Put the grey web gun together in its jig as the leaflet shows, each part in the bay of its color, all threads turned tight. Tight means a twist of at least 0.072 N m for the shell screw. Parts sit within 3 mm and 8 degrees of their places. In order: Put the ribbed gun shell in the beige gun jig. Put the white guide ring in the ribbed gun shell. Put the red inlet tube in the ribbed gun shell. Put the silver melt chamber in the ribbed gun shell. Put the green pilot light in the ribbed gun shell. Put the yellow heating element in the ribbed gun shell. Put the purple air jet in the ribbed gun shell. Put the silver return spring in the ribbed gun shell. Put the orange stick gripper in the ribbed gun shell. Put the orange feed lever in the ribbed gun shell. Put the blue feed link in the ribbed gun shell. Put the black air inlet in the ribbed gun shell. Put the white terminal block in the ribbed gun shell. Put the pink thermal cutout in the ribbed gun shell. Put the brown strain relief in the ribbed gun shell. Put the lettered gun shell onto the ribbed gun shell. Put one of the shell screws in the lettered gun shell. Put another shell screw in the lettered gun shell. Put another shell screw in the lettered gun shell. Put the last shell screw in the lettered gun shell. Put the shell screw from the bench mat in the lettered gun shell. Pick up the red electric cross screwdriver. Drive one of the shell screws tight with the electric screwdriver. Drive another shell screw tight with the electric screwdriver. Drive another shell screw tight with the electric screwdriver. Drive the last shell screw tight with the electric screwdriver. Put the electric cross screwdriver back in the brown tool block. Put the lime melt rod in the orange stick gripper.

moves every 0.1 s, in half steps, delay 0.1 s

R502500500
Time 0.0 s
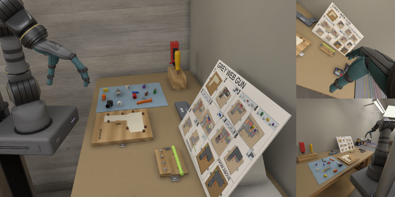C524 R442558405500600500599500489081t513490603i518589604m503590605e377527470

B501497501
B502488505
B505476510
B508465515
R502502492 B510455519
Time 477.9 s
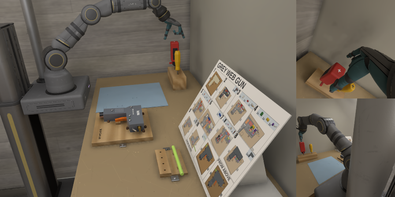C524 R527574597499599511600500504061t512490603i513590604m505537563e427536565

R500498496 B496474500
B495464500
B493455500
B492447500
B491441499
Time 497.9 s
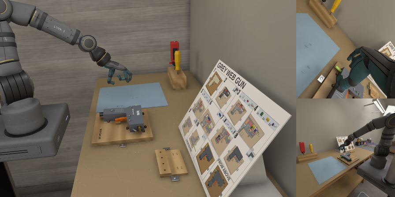C524 R461601508503600500599497513033t513508592i513571593m505537562e370518478

hold
hold
hold
hold
hold
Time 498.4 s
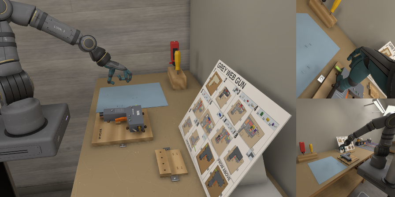C524 R461601508503600500599497513033t513508592i513571593m505537562e370518478

done
